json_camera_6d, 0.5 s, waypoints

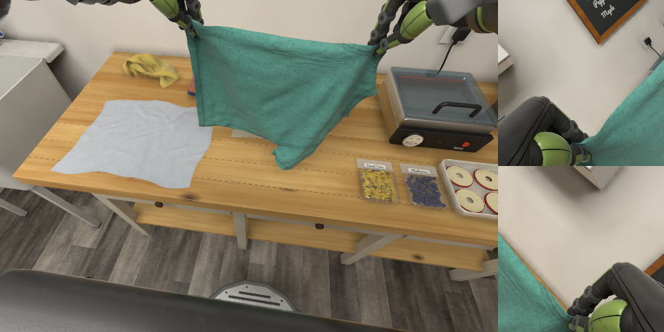R 204 -191 360, -8 18 98, -20 -97 16, 0, tips 15 41 125, 23 52 126, 8 52 126, -12 47 121, -28 49 109. L -91 -226 384, 24 23 94, -52 85 -8, 0, tips 13 -45 125, 22 -51 126, 4 -50 127, -13 -47 122, -27 -49 109. Base. Head 8 56. Camera 1427, 0 -55 -83
{"right": {"position": [0.204, -0.191, 0.360], "rotation": [-0.976, 0.185, -0.112, -0.201, -0.967, 0.157], "gripper": 0.000, "thumb": [0.015, 0.041, 0.125], "index": [0.023, 0.052, 0.126], "middle": [0.008, 0.052, 0.126], "ring": [-0.012, 0.047, 0.121], "little": [-0.028, 0.049, 0.109]}, "left": {"position": [-0.091, -0.226, 0.384], "rotation": [0.821, 0.469, -0.326, -0.518, 0.852, -0.078], "gripper": 0.000, "thumb": [0.013, -0.045, 0.125], "index": [0.022, -0.051, 0.126], "middle": [0.004, -0.050, 0.127], "ring": [-0.013, -0.047, 0.122], "little": [-0.027, -0.049, 0.109]}, "base": [0.000, 0.000, 0.000], "head": [0.141, 0.977]}

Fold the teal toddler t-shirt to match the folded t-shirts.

{"right": {"position": [0.202, -0.152, 0.336], "rotation": [-0.959, 0.242, -0.145, -0.279, -0.895, 0.349], "gripper": 0.000, "thumb": [0.022, 0.086, 0.098], "index": [0.018, 0.026, 0.113], "middle": [0.005, 0.038, 0.119], "ring": [-0.012, 0.048, 0.122], "little": [-0.028, 0.049, 0.109]}, "left": {"position": [-0.098, -0.184, 0.361], "rotation": [0.773, 0.526, -0.356, -0.619, 0.747, -0.242], "gripper": 0.000, "thumb": [0.021, -0.091, 0.097], "index": [0.018, -0.025, 0.111], "middle": [0.005, -0.034, 0.117], "ring": [-0.012, -0.048, 0.122], "little": [-0.027, -0.049, 0.109]}, "base": [0.000, 0.000, 0.000], "head": [0.139, 0.976]}
